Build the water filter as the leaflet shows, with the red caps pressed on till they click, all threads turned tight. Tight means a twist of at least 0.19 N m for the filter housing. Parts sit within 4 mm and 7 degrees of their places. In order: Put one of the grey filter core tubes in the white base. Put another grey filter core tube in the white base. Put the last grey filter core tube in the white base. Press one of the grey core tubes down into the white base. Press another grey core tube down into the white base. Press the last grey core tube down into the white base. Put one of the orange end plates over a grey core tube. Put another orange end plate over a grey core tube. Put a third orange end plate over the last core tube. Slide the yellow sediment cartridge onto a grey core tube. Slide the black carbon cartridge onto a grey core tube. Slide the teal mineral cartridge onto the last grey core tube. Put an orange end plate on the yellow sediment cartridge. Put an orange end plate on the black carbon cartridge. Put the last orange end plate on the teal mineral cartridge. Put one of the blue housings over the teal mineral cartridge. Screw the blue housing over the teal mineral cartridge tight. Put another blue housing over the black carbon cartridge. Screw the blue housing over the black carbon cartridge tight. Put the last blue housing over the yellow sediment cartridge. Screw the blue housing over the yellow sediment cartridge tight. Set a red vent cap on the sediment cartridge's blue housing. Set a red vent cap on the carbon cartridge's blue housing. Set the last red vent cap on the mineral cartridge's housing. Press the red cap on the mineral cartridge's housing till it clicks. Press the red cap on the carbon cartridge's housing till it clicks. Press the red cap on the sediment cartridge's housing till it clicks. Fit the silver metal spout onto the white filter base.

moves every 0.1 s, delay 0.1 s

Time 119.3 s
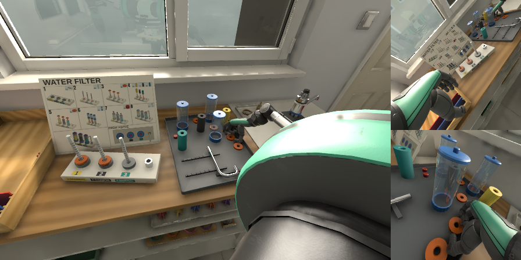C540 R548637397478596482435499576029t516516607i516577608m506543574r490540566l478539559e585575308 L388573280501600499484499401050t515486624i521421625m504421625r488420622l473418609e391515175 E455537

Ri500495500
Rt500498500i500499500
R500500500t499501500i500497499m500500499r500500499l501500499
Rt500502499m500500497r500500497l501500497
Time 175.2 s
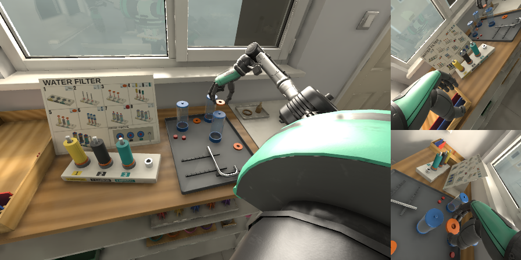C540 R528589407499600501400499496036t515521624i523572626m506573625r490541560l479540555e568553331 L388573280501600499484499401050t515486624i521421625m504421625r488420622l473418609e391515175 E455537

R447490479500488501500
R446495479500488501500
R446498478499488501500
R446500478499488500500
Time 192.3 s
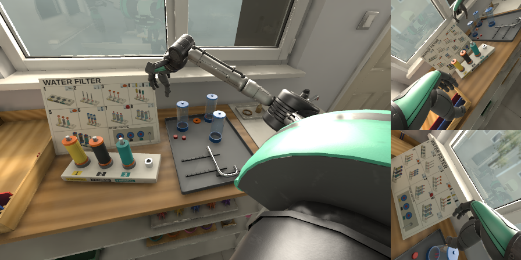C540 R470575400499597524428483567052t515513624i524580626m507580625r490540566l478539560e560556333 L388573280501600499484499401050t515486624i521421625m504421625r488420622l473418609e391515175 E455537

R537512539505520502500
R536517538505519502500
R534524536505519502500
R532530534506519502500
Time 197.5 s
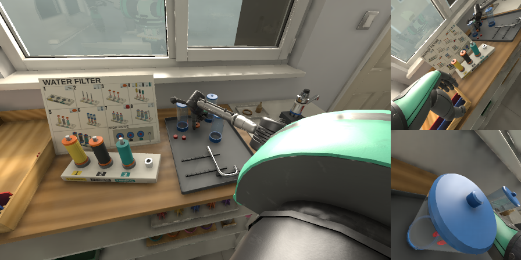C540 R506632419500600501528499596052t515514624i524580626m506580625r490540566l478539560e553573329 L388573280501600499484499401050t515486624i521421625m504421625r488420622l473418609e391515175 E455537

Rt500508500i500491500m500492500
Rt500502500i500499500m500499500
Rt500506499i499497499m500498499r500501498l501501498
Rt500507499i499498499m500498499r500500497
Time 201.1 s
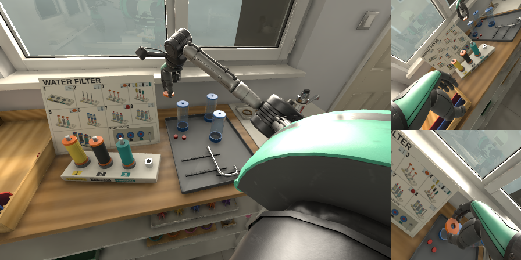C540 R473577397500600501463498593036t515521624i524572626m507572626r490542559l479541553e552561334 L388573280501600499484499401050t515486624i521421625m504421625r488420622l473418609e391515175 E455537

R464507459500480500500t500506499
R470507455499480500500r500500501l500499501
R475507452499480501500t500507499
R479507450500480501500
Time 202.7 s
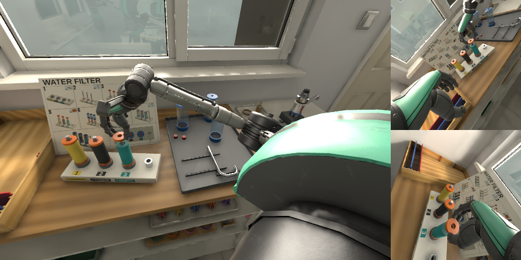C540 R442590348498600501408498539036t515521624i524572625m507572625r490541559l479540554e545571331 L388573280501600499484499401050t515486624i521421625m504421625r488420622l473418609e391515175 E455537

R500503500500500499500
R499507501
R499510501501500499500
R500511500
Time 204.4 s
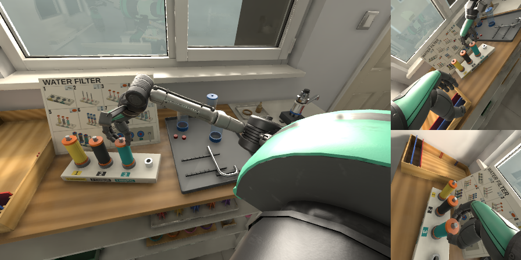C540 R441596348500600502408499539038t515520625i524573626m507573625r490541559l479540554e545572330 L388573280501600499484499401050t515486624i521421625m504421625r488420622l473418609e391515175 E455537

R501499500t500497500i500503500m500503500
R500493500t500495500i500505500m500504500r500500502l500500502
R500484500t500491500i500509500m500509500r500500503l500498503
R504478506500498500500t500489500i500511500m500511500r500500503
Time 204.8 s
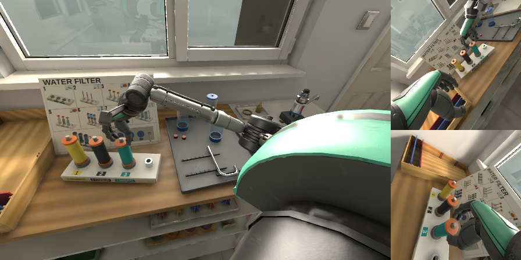C540 R442595348500600502408499539045t515517625i524576626m507577625r490541560l479540554e545572330 L388573280501600499484499401050t515486624i521421625m504421625r488420622l473418609e391515175 E455537

R512478517499494500500l501499503
R522484530499491500500m499504500r500500502
R529490540500489500500r500500502
R533495546500488500500r500500502l500500501
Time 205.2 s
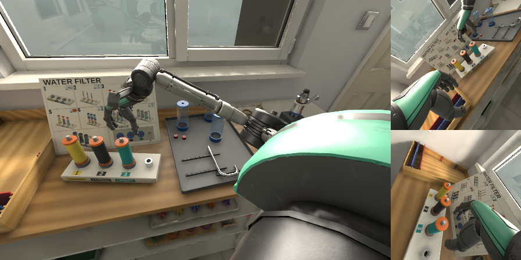C540 R446587354500600501405499532066t515507625i524587626m507587625r490541563l479538558e548568332 L388573280501600499484499401050t515486624i521421625m504421625r488420622l473418609e391515175 E455537

R534497548500488500500
R535499548500487500500r500499501l500501501
R534499547500487500500r500499501
R534499547500489500500
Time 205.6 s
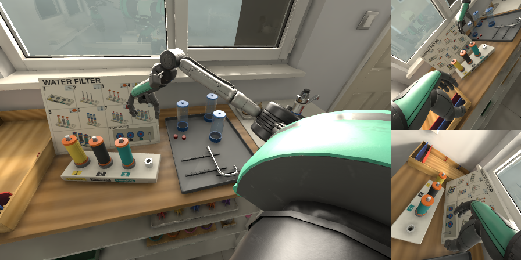C540 R460586373499600501401499515067t515506625i524587626m506587626r490541565l479539559e553564333 L388573280501600499484499401050t515486624i521421625m504421625r488420622l473418609e391515175 E455537

R534499548500492500500
R535500548500495500500
R534500547
R533502546
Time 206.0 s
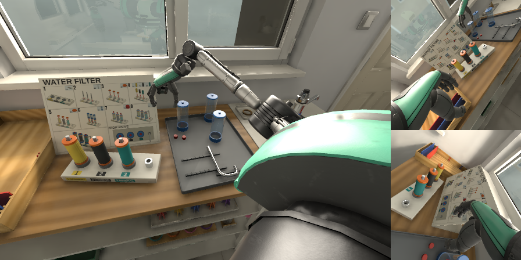C540 R474586393499600500400499503067t515506625i524587626m506587626r490540566l479539560e551561334 L388573280501600499484499401050t515486624i521421625m504421625r488420622l473418609e391515175 E455537

R532505545
R526510536
R516515522
R507515510
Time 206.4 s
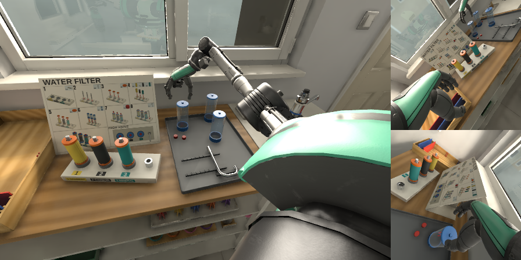C540 R486588410498600499400498502067t515506625i524587626m506587626r490540566l479539560e542554337 L388573280500600499484499401050t515486624i521421625m504421625r488420622l473418609e391515175 E455537

hold
R501501501
hold
hold
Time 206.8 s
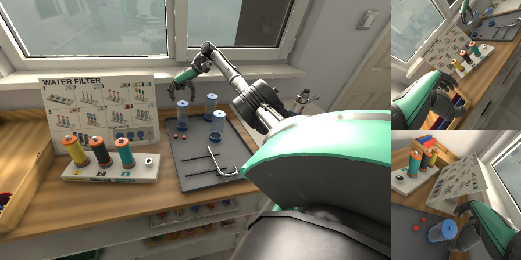C540 R488592413499600500400499502067t515506625i524587626m506587626r490540566l479539560e539553338 L388573280501600499484499401050t515486624i521421625m504421625r488420622l473418609e391515175 E455537

R500511501501500500500
R500522501
R500524501
R500517501
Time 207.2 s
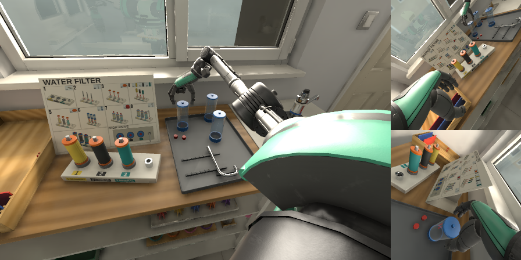C540 R488598413499600501400499502067t515506625i524587626m506587626r490540566l479539560e539555337 L388573280501600499484499401050t515486624i521421625m504421625r488420622l473418609e391515175 E455537

R500509500
hold
hold
R501499500t500502500i500498500m500497500
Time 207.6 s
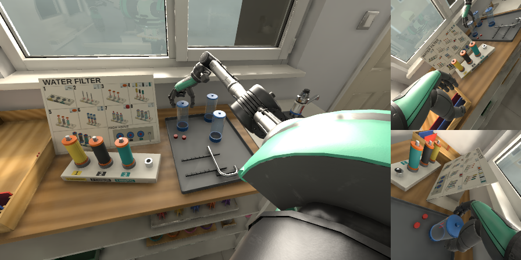C540 R488601413499600501400499502067t515506625i524587626m506587626r490540566l479539560e539556337 L388573280501600499484499401050t515486624i521421625m504421625r488420622l473418609e391515175 E455537

Rt500508500i500492500m500492500
Rt500511500i500489500m500489500
Rt500501500i499500500m500499500
Rt500506499i499498499m500497499r500500499l500500499
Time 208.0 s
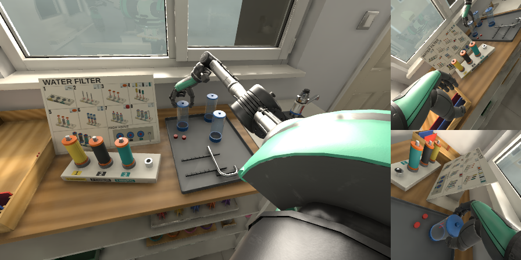C540 R488601413499600501400499502052t515513625i524580626m506579626r490540566l479539560e539556337 L388573280501600499484499401050t515486624i521421625m504421625r488420622l473418609e391515175 E455537

Rt501513498i499495499m500495498r500500497l500500497
Rt501518498i500491499m500491498l501500497
Rr500500497
Rt501517497i500490499m500490498r500500497l501501498
Ri499490499l500500498
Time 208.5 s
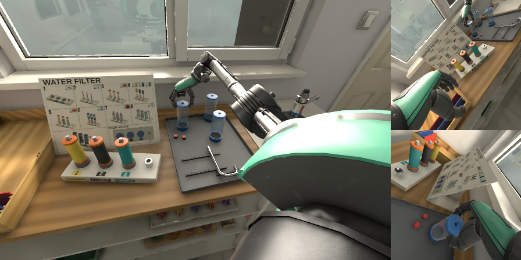C540 R489601413499600501400499502050t515515624i524580625m506579625r490540563l479539557e539556337 L388573280501600499484499401050t515486624i521421625m504421625r488420622l473418609e391515175 E455537

Rr500500497l500500498
R500498500i499491499l500500498
R500492500r500501497l500501498
R500484499501499500500
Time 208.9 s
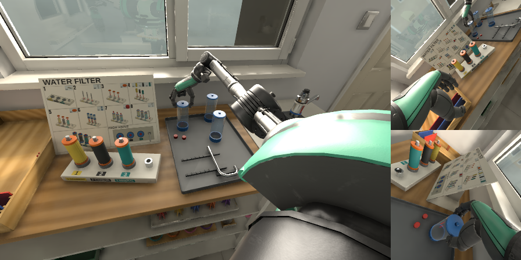C540 R489601413499600501400499502049t516515624i524579625m506579625r490540559l479540554e539556337 L388573280501600499484499401050t515486624i521421625m504421625r488420622l473418609e391515175 E455537

R499475496501496500500l500501498
R495468491500493500500r499501498
R488462482499490500500
R481461474500488500500e505493501
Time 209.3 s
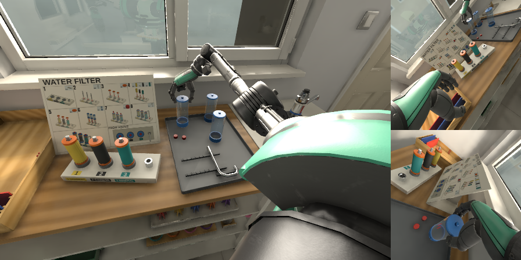C540 R488592412499600502400499497049t516515624i524579625m506579625r490541557l478541552e539554338 L388573280501600499484499401050t515486624i521421625m504421625r488420622l473418609e391515175 E455537

R476466466500487500500r500502499l500501499
R473471462500487500500
R471476459499486500500
R470477458499486500500
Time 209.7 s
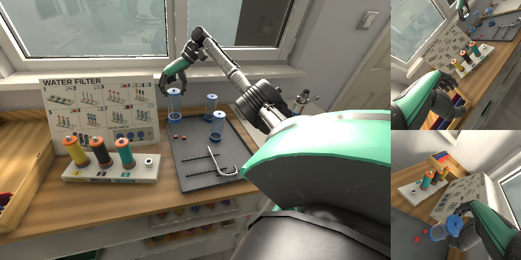C540 R479578399499600502402500480049t516515624i524579625m506579625r490543556l478542551e541553338 L388573280501600499484499401050t515486624i521421625m504421625r488420622l473418609e391515175 E455537

R470479458499487500500
R470479458499487500500
R470479458499487500500
R471478459500487500500
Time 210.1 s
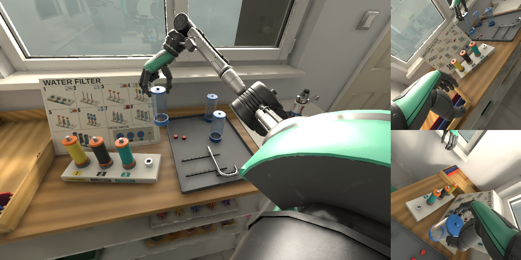C540 R467570382499600502408500462049t516515624i524579625m506579625r490543555l478542551e538555337 L388573280501600499484499401050t515486624i521421625m504421625r488420622l473418609e391515175 E455537

R471478459500487500500
R470478459499486500500e480494499
R470480458499486500500
R471482459500487500500
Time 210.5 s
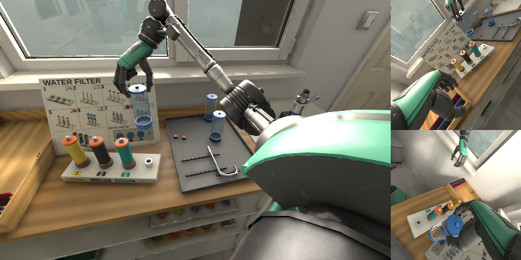C540 R454561365499600502417500445049t516515624i524579625m506579625r490543555l478542551e530553337 L388573280501600499484499401050t515486624i521421625m504421625r488420622l473418609e391515175 E455537

R473487462500489501500e481494498
R478494468499491501500e487493499
R487504480499494500500
R495511491500496500500
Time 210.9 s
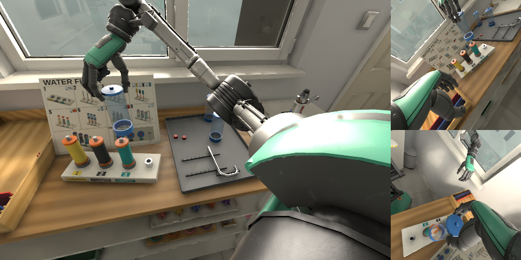C540 R443555350499600502427500432049t516515624i524579625m506579625r490543555l478542551e522551337 L388573280501600499484499401050t515486624i521421625m504421625r488420622l473418609e391515175 E455537

R499510498
hold
hold
hold
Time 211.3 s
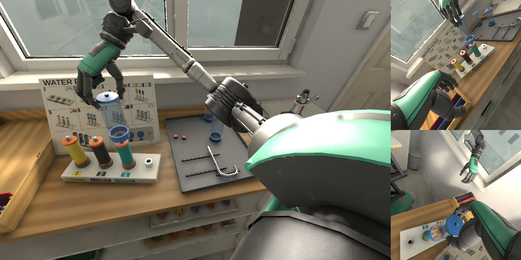C540 R442559348499600502429500429049t516515624i524579625m506579625r490543555l478542551e522552336 L388573280501600499484499401050t515486624i521421625m504421625r488420622l473418609e391515175 E455537

R500508500499500500500
R500517501498500499500
R500525501t500517497
R500528500
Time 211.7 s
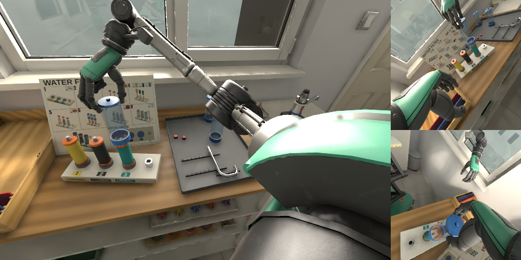C540 R442563348500600500429500429049t516515624i524579625m506579625r490543555l478542551e522554336 L388573280501600499484499401050t515486624i521421625m504421625r488420622l473418609e391515175 E455537

R501535500
R501541500
R501543500
R500540500
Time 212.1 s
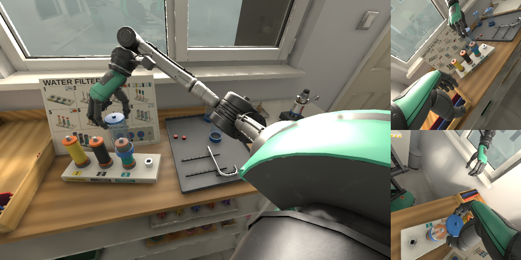C540 R442579348500600500429500429049t515515624i524579625m506579625r490543555l478542551e525560335 L388573280501600499484499401050t515486624i521421625m504421625r488420622l473418609e391515175 E455537

R500531500
R500521499
R500513499
R500510500
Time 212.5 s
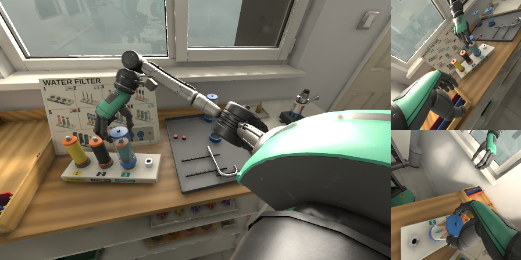C540 R442591348500600500429500429049t515515624i524579625m506579625r490543555l478542551e528566333 L388573280501600499484499401050t515486624i521421625m504421625r488420622l473418609e391515175 E455537

R500505500
R500502500
hold
hold
R500501500501521500500e522503501
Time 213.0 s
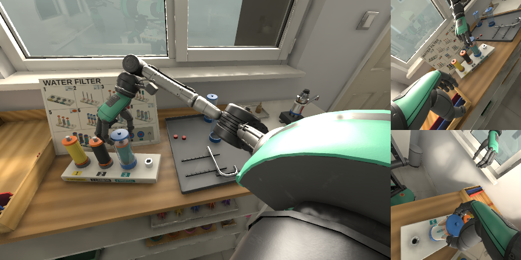C540 R442593348499600500429500429049t515514624i524579625m506578625r490543555l478542551e528567333 L388573280501600499484499401050t515486624i521421625m504421625r488420622l473418609e391515175 E455537

R501501501501542500500
R502501500501553501500
R501501500500553501500
R501501500500553500500
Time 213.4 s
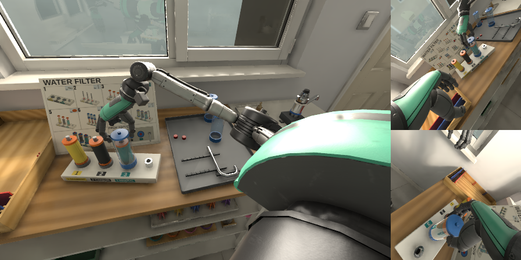C540 R442592348499600501403499477049t514514624i524579625m506578625r490543555l478542551e540568333 L388573280501600499484499401050t515486624i521421625m504421625r488420622l473418609e390515175 E455537

R501501500500553500500
R501501500500554500500
R500501500500553500500t502518498
R500501500500553500500
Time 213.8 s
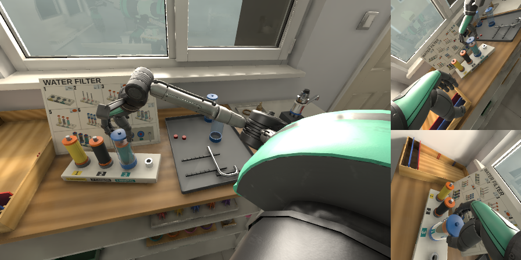C540 R442592348499600501413499549049t514514624i524579625m506578625r490543555l478542551e546570332 L388573280501600499484499401050t515486624i521421625m504421625r488420622l473418609e391515175 E455537

R500501500500553500500t502514498i499494499m500494499
R500501499500553499500t500505500i500498500m500498500
R500501499500547499500t499500500i500501500m500501500
R499501500500512499500t500499500i500501500m500501500
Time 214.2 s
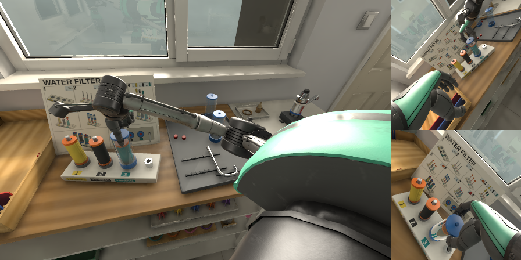C540 R442592348499600500469499595051t515514624i524579625m506579625r490543555l478542551e533574330 L388573280501600499484499401050t515486624i521421625m504421625r488420622l473418609e391515175 E455537

R499501500500474499500t500499500i500502500m500502500
R501501501500453499500t501498500i500502500m500502500
R502500500500448500500t500496500i500504500m500504500e540487507
R501499500500447500500m500503500
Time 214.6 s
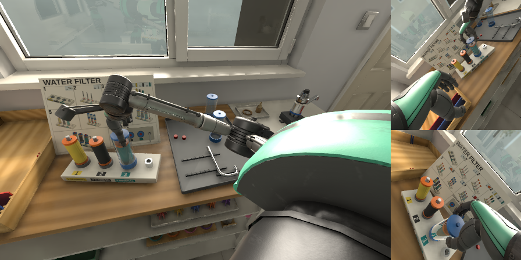C540 R442593348500600501440499580056t515511624i524582625m506582625r490543555l478542551e536574330 L388573280501600499484499401050t515486624i521421625m504421625r488420622l473418609e391515175 E455537

R500498500500447501500r500498502l500499502
R499499500499448501500t500499500r500499504l500499503
R499499500499448501500t500501500r500498507l501498506
R500498500500448501500l501499503
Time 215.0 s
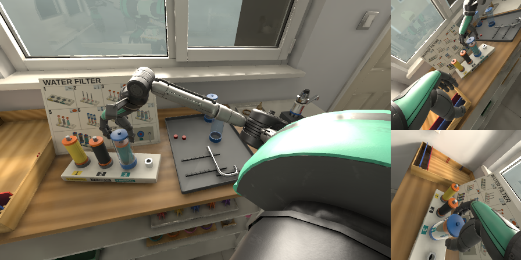C540 R442593348500600501402500519061t515508624i524584625m506584625r490542558l478541553e546569332 L388573280501600499484499401050t515486624i521421625m504421625r488420622l473418609e391515175 E455537

R500498500500447501500r500500504l501498504
R499498500499448501500r500500502l501499503
R499499500499448500500r500500502
R499499500500448500500m500501500r500500502l500500502
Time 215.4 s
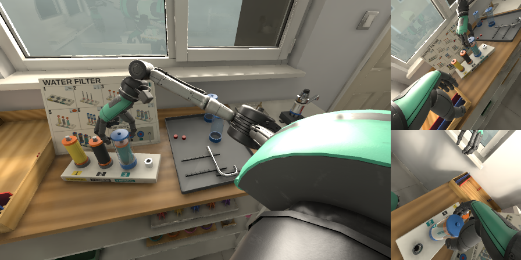C540 R442593348499600501415500448060t515509624i524584625m506584625r490541564l479539558e537567333 L388573280500600499484499401050t515486624i521421625m504421625r488420622l473418609e391515175 E455537

R499499500500448500500t500503500i500497500m500497500r500499502
R500499499500448500500t500505500i500494500m500495500
R500499499500454500500t500505500e459475496
R500499500501489500500t500505500i500496500m500496500
